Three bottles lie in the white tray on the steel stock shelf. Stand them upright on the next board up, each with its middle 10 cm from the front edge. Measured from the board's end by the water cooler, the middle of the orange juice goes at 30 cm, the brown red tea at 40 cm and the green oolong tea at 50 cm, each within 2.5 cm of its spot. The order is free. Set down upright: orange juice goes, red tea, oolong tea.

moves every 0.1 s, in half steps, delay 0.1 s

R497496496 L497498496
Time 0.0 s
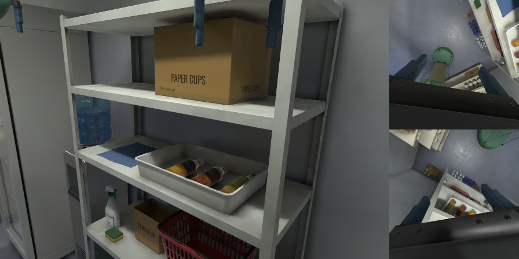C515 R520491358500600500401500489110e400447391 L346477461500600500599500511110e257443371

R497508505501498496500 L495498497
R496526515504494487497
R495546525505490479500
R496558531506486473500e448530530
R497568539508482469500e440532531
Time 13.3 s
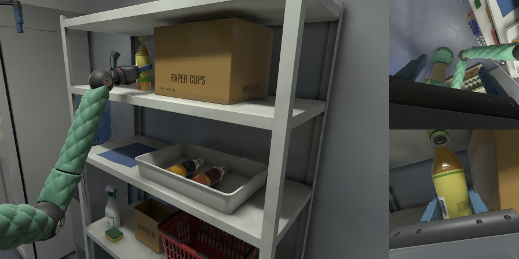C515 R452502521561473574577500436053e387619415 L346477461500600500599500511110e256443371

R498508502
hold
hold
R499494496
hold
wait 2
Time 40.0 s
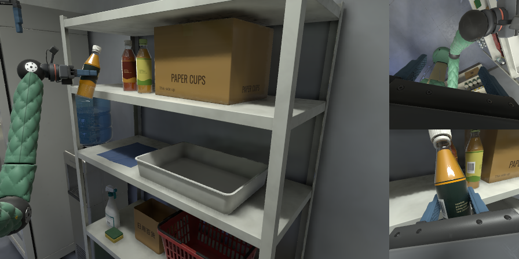C515 R400508513583503555555487417054e362612415 L346477461500600500599500511110e257443371

R517436593525478490500e545458532
R524456598523478489500e540468525
R532482600523476489500
R536502596521476489500
R538516580515482490500
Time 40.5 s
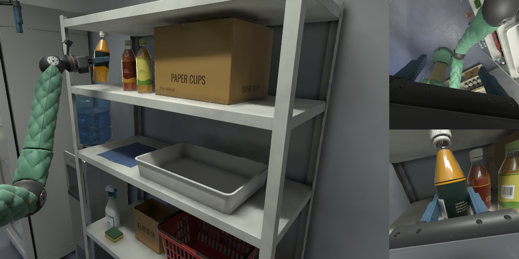C515 R405495537571484568569498428054e372603422 L346477461500600500599500511110e257443371

R533524560511486492500
R522526541509490495500
R516526526505492495500
R508518511
R505510503502498498500
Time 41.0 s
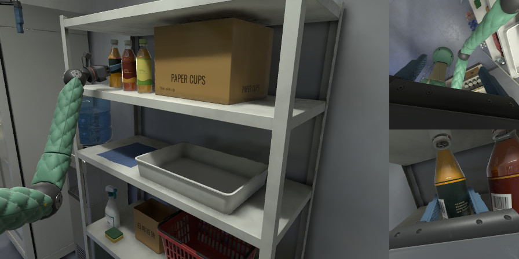C515 R412502553561473574577500436054e383606422 L346477461500600500599500511110e256443371

hold
R500498498
hold
hold
R500498498500500500523
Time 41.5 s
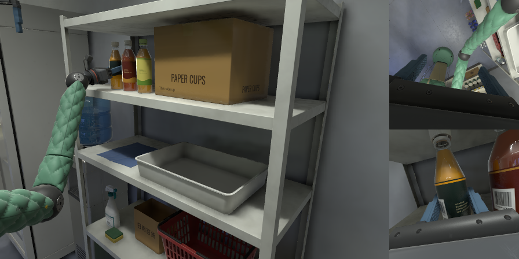C515 R413504553560471575578500437054e384607422 L346477460500600500599500511110e257443371

R500496498
hold
hold
R497494494
hold
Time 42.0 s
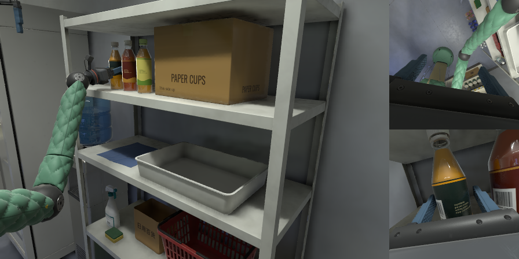C515 R413504554560472575578500437077e384607422 L346477461500600500599500511110e257443371

hold
R495494493
R488494484e502498502
R478494471e495506497
R468494456e482514490
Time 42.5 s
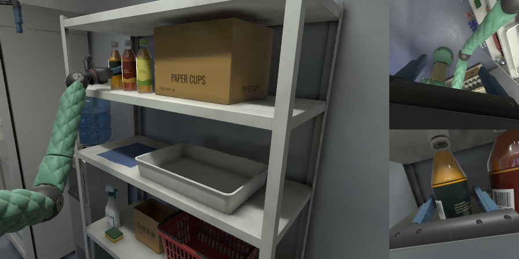C515 R412503552560471575578500437077e384607421 L346477461500600500599500511110e257443371

R458494445498500502500e472518488
R450494434496500503500
R443492429496500503500
R445494429495502505500
R450496434495502505500
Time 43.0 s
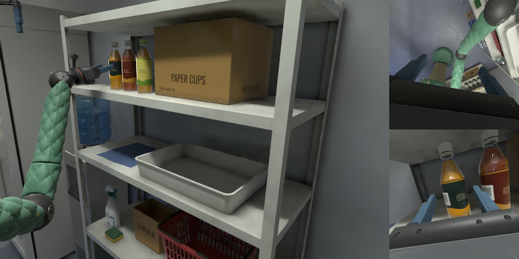C515 R402503539560474575578500438077e376614417 L346477461500600500599500511110e257443371

R458496443495500505500
R468500456495500505500
R482498474
hold
hold
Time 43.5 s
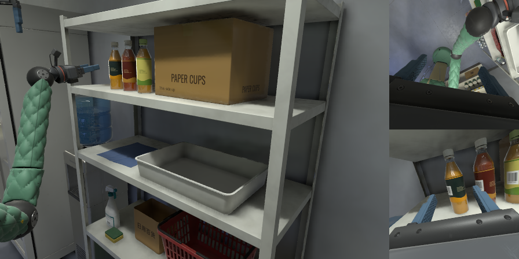C515 R392503527561480576578500437077e366617413 L345477461500600500599500511110e257443371

hold
hold
hold
R499494494
hold
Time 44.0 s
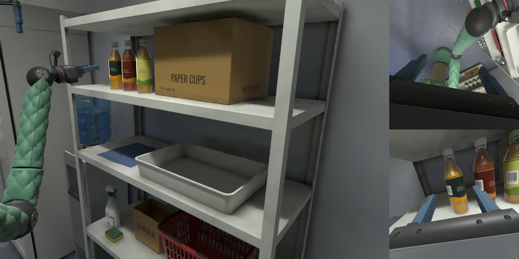C515 R392503527562480576578500437077e366617413 L346477461500600500599500511110e257443371

hold
hold
hold
hold
hold
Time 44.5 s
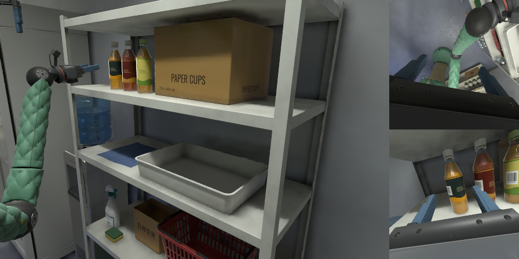C515 R392503527562480576578500437077e366617413 L346477461500600500599500511110e257443371

hold
hold
hold
hold
hold
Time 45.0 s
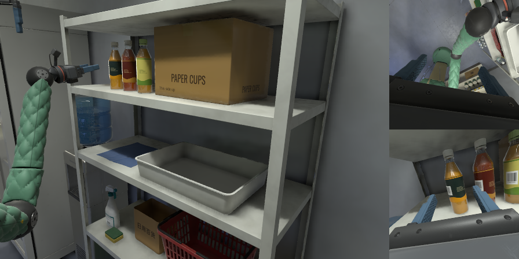C515 R392503527562480576578500437077e366617413 L346477461500600500599500511110e257443371

done
